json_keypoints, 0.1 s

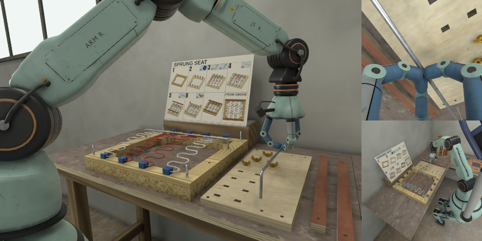R 447 -351 81, -1 0 -100, 87 49 -1, 0, tips 0 -7 132, 11 6 132, -5 2 132. Base. Camera -200 -458 283, 81 56 -18, 56 -83 -4
{"arm": {"points": [447.2, -350.5, 200.5, 437.7, -356.0, 80.6, 455.4, -346.0, 80.5], "thumb": [0.0, -6.8, 131.7], "index": [10.5, 5.9, 132.0], "middle": [-5.1, 2.3, 132.2]}, "base": [0.0, 0.0, 0.000]}

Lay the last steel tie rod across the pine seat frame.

{"arm": {"points": [446.0, -343.3, 237.6, 431.6, -350.9, 117.7, 459.2, -337.0, 117.5], "thumb": [0.0, 8.3, 118.7], "index": [-11.9, -7.0, 111.4], "middle": [15.9, -9.0, 110.1]}, "base": [0.2, 0.0, 0.000]}
